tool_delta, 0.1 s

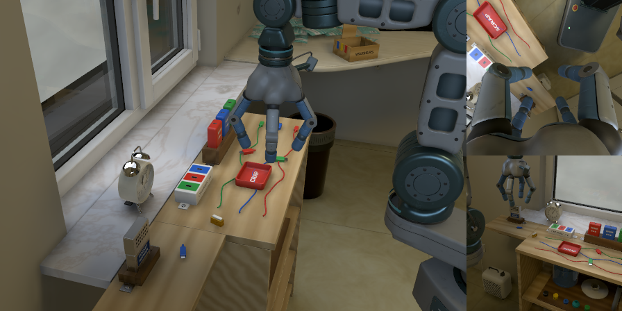R 79 451 825, 1 100 -1, -8 0 -100, 73, tips 0 -44 157, 48 0 158, 0 48 158, -48 0 158. Camera 694, 1 50 86, 100 -1 0

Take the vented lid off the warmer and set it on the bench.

R471512508500499513485t500505500i489500500m500489500r511500500
